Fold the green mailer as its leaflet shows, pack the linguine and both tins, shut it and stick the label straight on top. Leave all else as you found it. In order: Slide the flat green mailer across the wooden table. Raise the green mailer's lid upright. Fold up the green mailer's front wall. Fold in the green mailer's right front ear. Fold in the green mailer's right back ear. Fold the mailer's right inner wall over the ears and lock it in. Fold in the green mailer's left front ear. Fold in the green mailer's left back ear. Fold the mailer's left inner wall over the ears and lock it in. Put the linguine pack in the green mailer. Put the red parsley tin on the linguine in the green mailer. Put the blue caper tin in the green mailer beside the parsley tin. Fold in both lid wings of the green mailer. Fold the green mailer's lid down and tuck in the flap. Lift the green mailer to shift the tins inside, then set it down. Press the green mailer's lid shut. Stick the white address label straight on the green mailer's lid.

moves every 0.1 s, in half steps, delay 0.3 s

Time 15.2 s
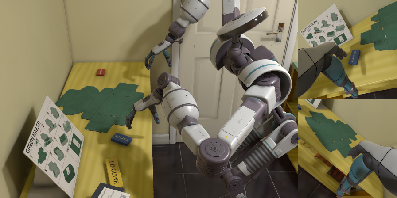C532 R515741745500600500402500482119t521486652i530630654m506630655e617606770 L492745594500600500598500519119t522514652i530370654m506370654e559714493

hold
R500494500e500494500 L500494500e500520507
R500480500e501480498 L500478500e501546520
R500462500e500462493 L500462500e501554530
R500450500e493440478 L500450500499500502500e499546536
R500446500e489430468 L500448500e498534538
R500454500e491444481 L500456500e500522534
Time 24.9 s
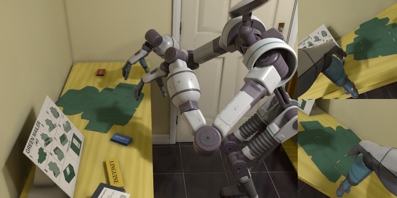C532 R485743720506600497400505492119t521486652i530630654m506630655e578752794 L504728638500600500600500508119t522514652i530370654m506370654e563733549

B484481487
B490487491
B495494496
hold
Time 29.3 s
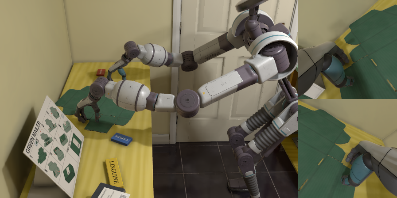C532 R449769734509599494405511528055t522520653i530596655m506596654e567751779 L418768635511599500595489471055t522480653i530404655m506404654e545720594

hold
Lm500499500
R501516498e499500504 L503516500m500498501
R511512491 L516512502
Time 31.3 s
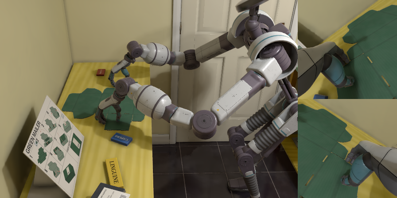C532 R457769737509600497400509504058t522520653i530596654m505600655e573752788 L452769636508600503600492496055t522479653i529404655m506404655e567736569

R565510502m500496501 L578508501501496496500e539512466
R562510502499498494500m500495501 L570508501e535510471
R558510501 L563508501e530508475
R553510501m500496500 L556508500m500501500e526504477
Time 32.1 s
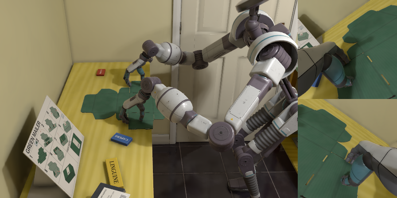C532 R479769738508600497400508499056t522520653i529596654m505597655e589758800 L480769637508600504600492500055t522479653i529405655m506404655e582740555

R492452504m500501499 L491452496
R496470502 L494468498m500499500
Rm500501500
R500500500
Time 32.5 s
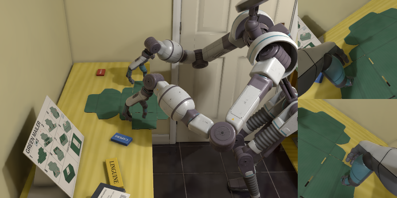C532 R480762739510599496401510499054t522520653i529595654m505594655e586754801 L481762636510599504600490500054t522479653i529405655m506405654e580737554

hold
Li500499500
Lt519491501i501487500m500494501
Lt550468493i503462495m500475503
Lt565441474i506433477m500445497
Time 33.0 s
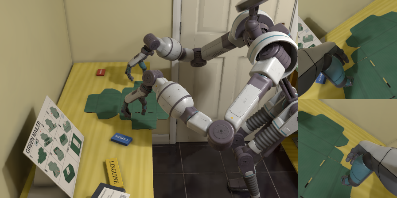C532 R480759739511599496401511499055t522520653i529595654m505595654e585754800 L481759636510599504599490500055t522479653i529405655m506404655e579736555

Lt548422453i507438471m500426481
Lt505419443i505456471m501439475
Lt486446460i503481483
Lt483473480i501492491m500487489
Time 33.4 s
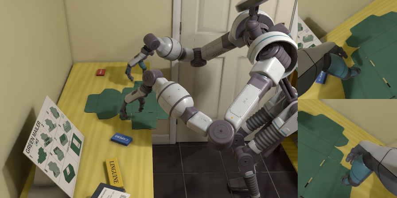C532 R480759739511599496401511499055t522520653i529595654m505595654e585754800 L481759636510599504599490500061t581441641i533353644m506365657e579736555

Lt491491494m500490490
R496500499t500502500i500499500m500498500 L503500502t495496498
R473502496490500500500t500505500i500495500m500495500 L523504516500500503500t496499501
R451502493479500502500 L547510533500500507500t499500501
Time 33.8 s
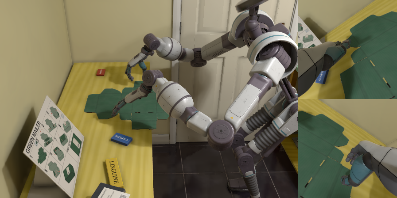C532 R480759739511599496401511499055t522520653i529595654m505595654e585754800 L481759636510599504599490500034t576373592i537323620m506315631e579736555

R436504489472502502500t500504500i500495500m500495500 L568518550498500510500
R429504489468502504500t500504500i500496500m500495500 L581518559498500510500t499500500e523526499
R425506489468502504500i500496500m500495500 L587520564499502512500t499500500e523528502
R423506487468502504500t500504500i500496500m500495500 L586518563499502512500e521532508
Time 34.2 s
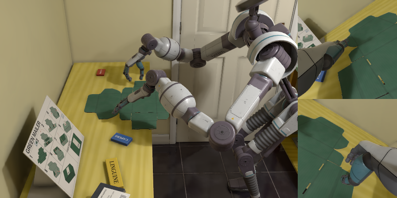C532 R472760737510598484401510498046t522525653i529591654m506590654e582755796 L489761642505600503600495500036t574372592i537323619m506310626e582740554

R422504486467504506500t500504500i500496500m500495500 L586520563499502512500e520536517
R423506487467504506500t500504500i500496500m500495500 L586520563499502512500e517536522
R423508487468504504500t499504500i500496500m500495500 L587520564499502512500e514538525
R423508487468504504500t499504500i500496500m500495500 L587520564499500512500e511540532
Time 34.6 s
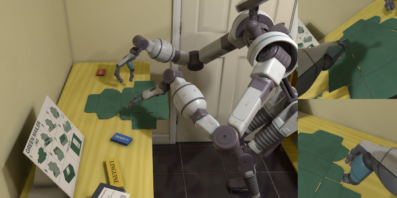C532 R455761733508592461400508497036t522529653i529586654m506584654e577756788 L507765655495600502600505499036t573372592i537323619m506310626e587747556

R424508486467502506500t500504500i500496500m500495500 L586520563498500510500
R422506486467504506500t500505500i500496500m500495500 L586520563498502510500
R423508485468504504500t500505500i500496500m500495500 L587520564499502512500
R423508485468504504500t500505500i500495500m500495500 L584522562499502512500e513544548
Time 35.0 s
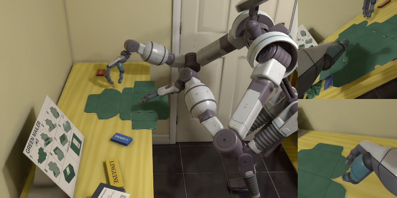C532 R441762730506581442400506497027t521533653i529582654m506579655e569755778 L523768667487599502599513499036t573372592i537323619m506310626e590755562

R426508487469504505500t500505500i500495500m500495500 L571536552499502509500e516538540
R429508487470504504500t500505500i500495500m500495500 L554548541498502506500e524534529
R436508487473504503500t500505500i500495500m500495500 L531552522e526524511
R446506486478504504500t500505500i500495500m500495500 L510546507500500500500e521510498
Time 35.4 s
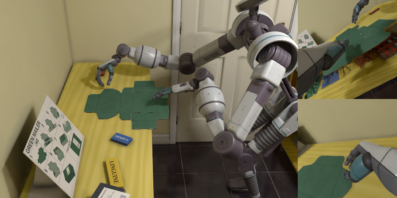C532 R425762726504565424400503498016t521538653i529576655m506573655e559748767 L541772680478597501597522498036t573372592i537323619m506310626e594765571

R469506488t500505500i500495500m500495500 L500538500e514504490
R490504490497502500500t500505500i501495500 L500528500
R500506493t500505500i501495500 L500522500
R500504493t500505500i500496500 L500520500
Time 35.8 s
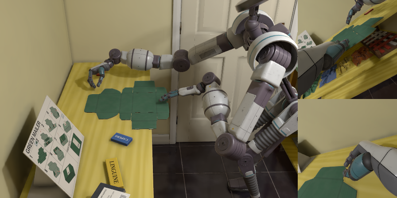C532 R412763722501550413400500499003t522545653i529570655m506566655e550738760 L546784684476597500597524498036t573372592i537323619m506310626e598769572

R499504492t500503499i500498499m500499499 L498522499
R499506487t501512496i499492497m501496498 L496522499m500502503
R500504473t502519493i499487495m501494497 L497514500
R500502458t502516494i499488496m500496498 Lm500503503
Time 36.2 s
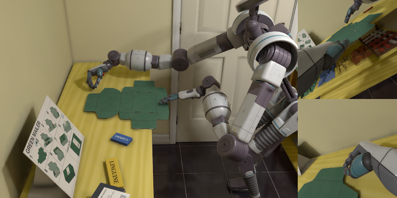C532 R412764721501550413400501499000t522549654i530566655m506564655e550739759 L546788684475597501597525498036t573372592i537323619m506309624e601769571

R501498450t501508498i500493498m500499500 Lm500501501
R500498451t500500499i500498500m500502501 L500496500m500502502
R500500468i501499499 L497468500e482492505
Rt500500499 L489440502e466488513
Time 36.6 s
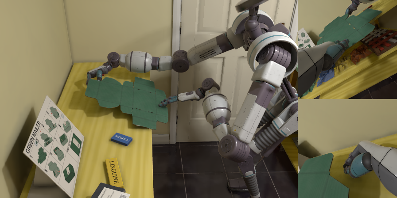C532 R412764714501550413400501499000t521552652i529565655m506561653e551741755 L546790684475597501597525498036t573372592i537323619m506310625e601770571

Ri500499499 L463444511e456486521
L439466518m500499499e454488527
L421482518e456486525
Rt501502500 L419488518e458486524
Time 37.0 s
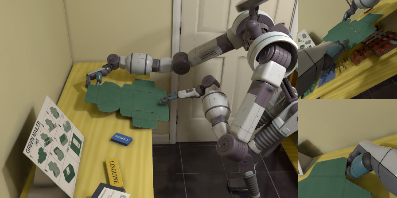C532 R412764709501550414400501499000t521550652i531565654m506563654e551742753 L542781685476597501597524497035t573372592i537323619m506311627e596768574

Ri500498500 L421496518e465488522
Rt501503500 L430508517e475492519
R496502499 L458532512e497502508
R491504499i499497499 L486550502e516508494
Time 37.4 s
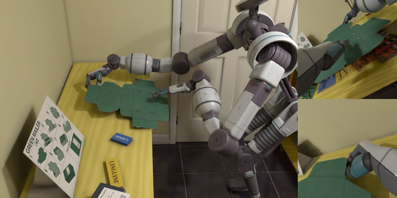C532 R412764709501550413400501499000t521550652i530565655m506563654e551742753 L528778689476597500597524497036t573372592i537323619m506310626e587765579

R491504499 L504550498
R491502499 L507536497
Rt501503499 L506524499
R497502500500500500500 L504516498i500502503
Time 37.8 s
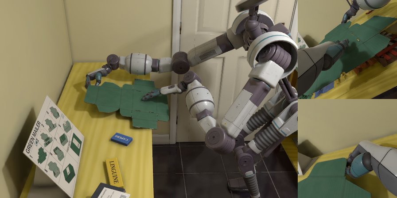C532 R411765709501550413400501499000t521550653i530565655m506563654e550740753 L520785691476597501597524497037t573372592i538322619m507307622e587766580

Lm499506507
Lm499506508
R501494498 Li500504505m499507509
R506460495500498500500 Lm499508509
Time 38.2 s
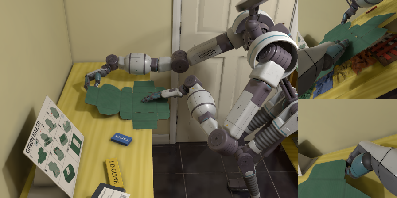C532 R410765709501550413400500499000t521550653i529565655m506563654e549739752 L521787690473596501596527497039t573372592i538320616m507306620e589766579

R516424492 Li500504505m499510511
R525406493500498500500 Li500504505
R534408497 Lm499510511
R540408502 Li500505505m500511512
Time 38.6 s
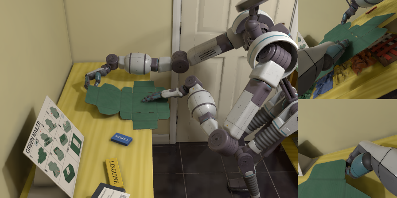C532 R411760708501550413400500499000t520550653i529565655m506563654e550741754 L520787690473596501596527497039t573372592i538321617m506307621e589766579

R548414502500496500500
R555418502498494499500 Li500504504
R562424502498492499500e517514534 Li500504505m500511512
R569430502498490499500 Lm500512513
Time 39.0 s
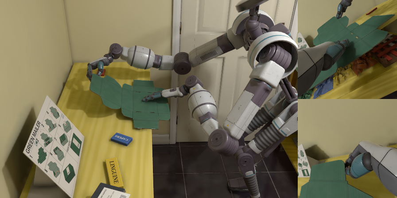C532 R419740708501551414400500498000t520550653i529565655m506563654e555746759 L520787690471596501596529498038t573372592i537322619m506307622e589767579

R574434503498488499500
R578442501498488499500 Lm500513513
R582450502498488499500 Li501504504m501512513
R588460501498488499500
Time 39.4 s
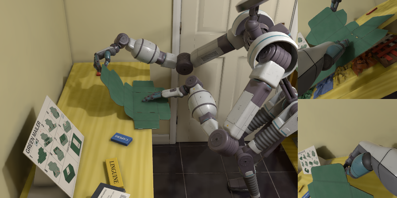C532 R435723708506550414400500493000t520550653i529565655m506563654e559749766 L521787690471596501596529498036t573372592i537323620m506309624e589767579

R591464503500488500500i501498499 Li501503503
R593474504500488500500
R595480504498488499500i500498499 Li501502502
R595492504500488497500
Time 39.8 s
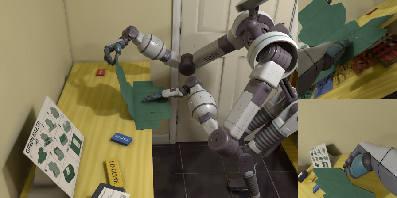C532 R451714708511550414401500487000t520550653i529565655m506563654e566754771 L520787690471596501596529498035t573372592i538324621m506310626e589767579

R597500502500488497500
R595508504498488499500 Li500502502
R595516504498488499500 Li500501501m501512512
R594524502498488499500
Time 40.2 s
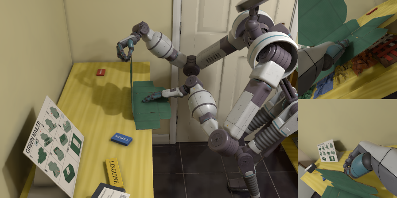C532 R472711709517551416402500480000t521551653i530565655m506564654e575761777 L520787690471596501596529498035t573372592i538324620m506310626e589767579

R593532504498488499500e562538512
R588540503500486497500t501502499e566540510
R585548501500486497500e569538510
R578554501500488500500e571536511 Li500501501
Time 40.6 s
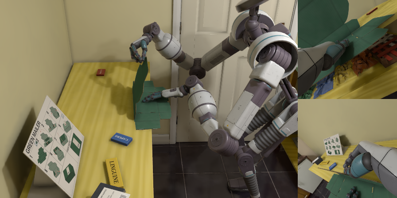C532 R493714709523550417404499473000t521551653i530565655m506564654e588769781 L520787690471596501596529498035t573372592i538324620m506310626e589767579

R572558502500488500500i500498499e572534509
R559556503500490497500e564528506 Li500500501
R543544501500492497500
R494500501500498500500t501504499i500496499m500496499
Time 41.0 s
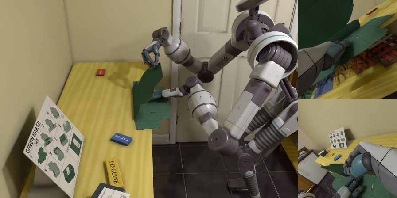C532 R511724710530550419406499465000t521551652i530565655m506564654e603777783 L521787690471596501596529498035t573372592i538323620m506310625e589767579

R447456499500506500500 Li500502501
R418436498501510498500t501505499m500496499 Li500503503
R411442498501510498500e416460487 Li500502501
R408448499500512500500m500501500e419462482 Li501500499m502512512
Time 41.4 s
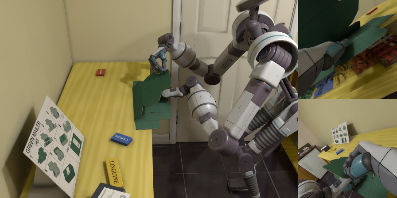C532 R516728710532550419407499463000t521550652i530565655m506563654e604777784 L521787690471596501596529498036t573372592i538323620m506310626e589767579

R405458499500512500500t501506498i499495498m500501499e427462483
R401468499500512500500t501507498m500500499e432460482 Li501500500
R396474498499512502500t502508498i499494498e437460478
R396484498500512500500t502509497i500493497m500498499e443462477 Li499500500
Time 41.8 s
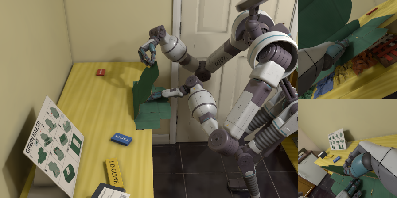C532 R495715709526550417404501470000t521551653i530565655m506562654e586768781 L521787690471596501596529498035t573372592i538323619m506310625e589767579

R394494501502512501500t502509497 Li499500501
R394504508502512501500t502510497i500492497
R397512521500512500500t501503499i500497499m500499500 Li499500500m501513512
R416516546499512502500t501500499i500498499m500501500
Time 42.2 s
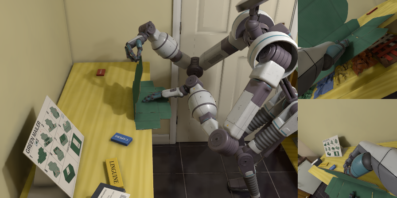C532 R476711709521550416403501476000t521552652i530565655m506563654e573759776 L521787690471596501596529498035t573372592i538323619m506310626e589767579

R437516568502510501500i500498499
R463510577513506502500
R479502571525504503500 L502510501i500500501m501514513
R492496560533502501500 L500490500m501514514
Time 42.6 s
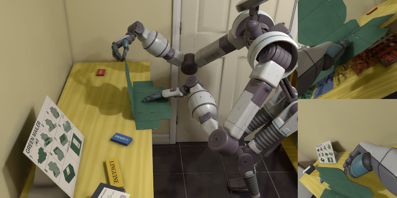C532 R456713716515550415401501483000t521551652i530565655m506563654e567752776 L520787690471596501596529498036t573372592i537323619m506310625e589767579

R495496555536502501500 L496466499m502513513
R496496554538500502500 L493450500i501500500e470482508
R499498550536500501500 L494448501e468480507
R500496532523500499500 L496464499i500500499m499493494
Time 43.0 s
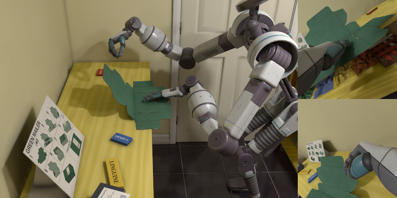C532 R452713730513565425401502485000t521550652i530565654m506564654e564743786 L520784690472596501596528498033t573372592i537323620m507316631e588766580

Rt501502500 Lm499489490
R500502500 Lm499489489
Lm499493493
R500500500 B499500500
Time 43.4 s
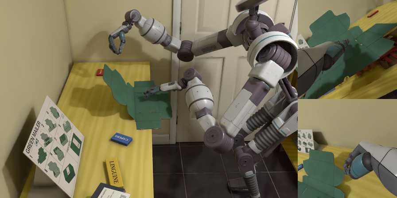C532 R452713740513578439401505486000t521550652i530565654m506564654e563737791 L519776690476597501597524497031t573372592i538323620m507320635e584763581

B493500500
B484499500
B480499500
B486499500
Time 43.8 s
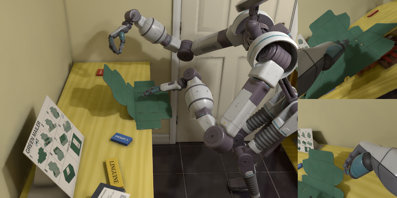C532 R452714740513578439401505486000t521550652i530565654m506564654e564737791 L520776690476597501597524498036t573372592i537323619m506310626e585763581

hold
B499500500
B499500500
R500502500500500500500 B498500500
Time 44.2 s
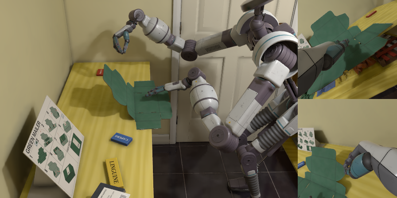C532 R460712740512578439401504486000t521550652i530565654m506564654e570737792 L527775691475597501597525497036t573372592i537323619m506310626e590763581

B496500500
B495500500
B494500500
B493500500
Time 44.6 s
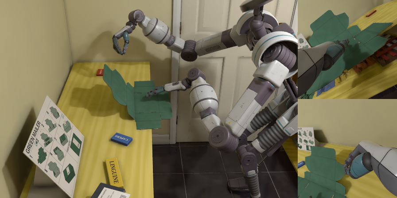C532 R460713740512578439401505486000t521550652i530565654m506564654e571737792 L527776691476597501597524497036t573372592i537323619m506310626e591763581

B493500500
B492499500
B491499500
B491499500
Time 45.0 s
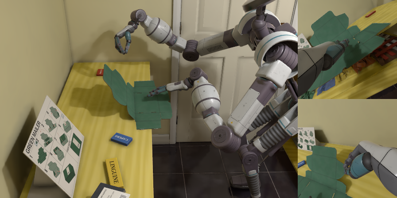C532 R462714740513578439401505486000t521551652i530565654m506564654e573737792 L529776691476597501597524497036t573372592i537323619m506310626e594763581

B491500500
B490500500
B489500500
B489499500
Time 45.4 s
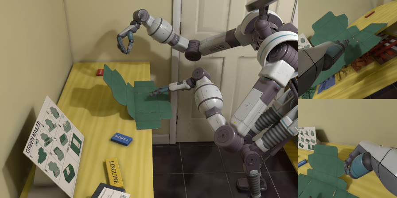C532 R466713741512578439401505486000t521550652i530565654m506564654e577737792 L533776691476597501597524497036t573372592i537323619m506310626e598763582

B489499500
B489499500
B489500500
B489500501
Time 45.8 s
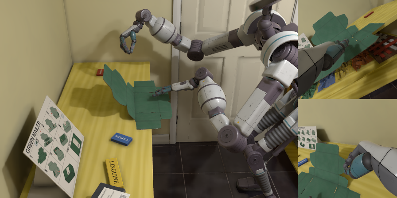C532 R470713741512578439401505486000t521550652i530565654m506564654e582737793 L538776691476597501597524497036t573372592i537323619m506310626e602763582

B489500501
B490499500
B490499500
B490499500
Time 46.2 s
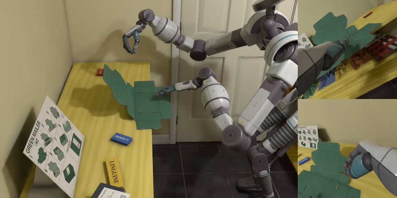C532 R475713740513578439401505486000t521551652i530565654m506564654e586737793 L542776691476597501597524498036t573372592i537323619m506310626e607763582

B491500500
B491500500
B492500500
B492500500
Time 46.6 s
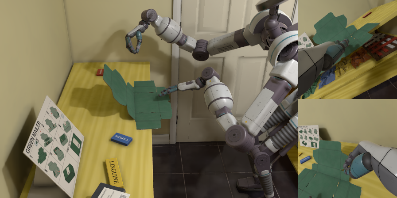C532 R479714741513578439401505486000t521551652i530565654m506564654e590737793 L547776692476597501597524498036t573372592i537323619m506310626e611763582

B493500500
B494499500
B495499500
Rt501503500i499497499 B496500500
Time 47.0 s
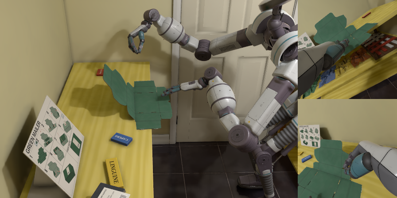C532 R483713741513578439401505486000t521550652i530565654m506564654e594737793 L550776692476597501597524498036t573372592i537323619m506310626e615763582

B497500500
hold
Rt501502499i500498499m500499500 B499500500
hold
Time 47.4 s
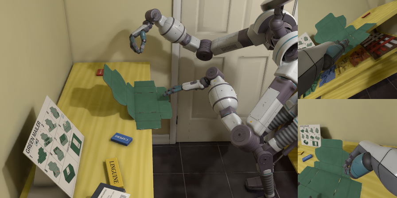C532 R485713741512578439401505486000t521551653i530565655m506564654e596737793 L552776692476597501597524498036t573372592i537323619m506310626e617763583

hold
hold
hold
hold
Ri500498500
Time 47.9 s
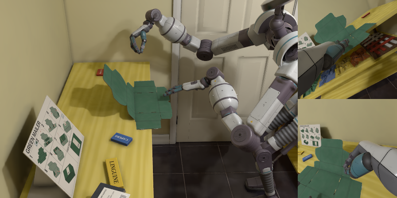C532 R485713741513578439401505486000t521551652i530565654m506563654e596737793 L552776692476597501597524498036t573372592i537323619m506310626e617763583

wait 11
Ri500497499
Rt501502500
R506512492504492505500t500493503i500507502m500509503 L507508493500498507500
R515528479509480511500t500467505i501529505m499529506 L517518483500498514500
R522540469514472515500t499452502i500549502m500554503 L526528474499498522500
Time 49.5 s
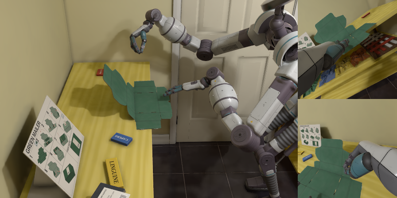C532 R485714741513579439401505486000t521550653i530565655m506563654e596737793 L552776692475597501597525498036t573372592i537323619m506310626e617763583

R523542467516470516500t501446497i499552498m500553499 L526530470500496524500
R523542467514468515500t501462494 L529536469502496526500
R520544468514468515500i499523495m501519496 L528540471500496527500e552508461
R517544468514470515500 L524550476499496522500e546508469
